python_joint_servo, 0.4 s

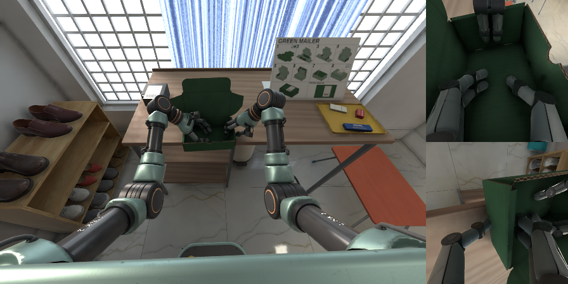R joints 32 -4 88 26 -108 -77, 587 -103 805, 14 47 -87, -2 88 47, 19, tips 0 -17 143, 12 19 145, -12 20 145. L joints 35 -8 75 38 -102 4, 586 11 802, 1 -70 -71, -98 14 -15, 31, tips 0 25 145, 12 -24 146, -12 -23 146. Torso joints 586. Base. Head -2 52. Camera 127 -3 1340, 61 -2 -79, -3 -100 0
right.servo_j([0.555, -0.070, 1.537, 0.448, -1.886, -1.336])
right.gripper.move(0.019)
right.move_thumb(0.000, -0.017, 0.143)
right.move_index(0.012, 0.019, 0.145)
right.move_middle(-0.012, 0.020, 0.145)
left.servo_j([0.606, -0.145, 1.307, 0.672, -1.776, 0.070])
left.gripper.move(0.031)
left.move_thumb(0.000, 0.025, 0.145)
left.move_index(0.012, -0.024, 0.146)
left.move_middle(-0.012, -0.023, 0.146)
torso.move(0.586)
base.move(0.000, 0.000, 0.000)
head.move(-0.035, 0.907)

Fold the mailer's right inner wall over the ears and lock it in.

right.servo_j([0.543, 0.013, 1.517, 0.657, -1.825, -1.303])
right.gripper.move(0.001)
right.move_thumb(0.000, 0.000, 0.136)
right.move_index(0.012, 0.004, 0.141)
right.move_middle(-0.012, 0.004, 0.140)
left.servo_j([0.599, -0.146, 1.294, 0.658, -1.770, 0.054])
left.gripper.move(0.037)
left.move_thumb(0.000, 0.029, 0.146)
left.move_index(0.012, -0.023, 0.147)
left.move_middle(-0.012, -0.025, 0.148)
head.move(-0.035, 0.909)
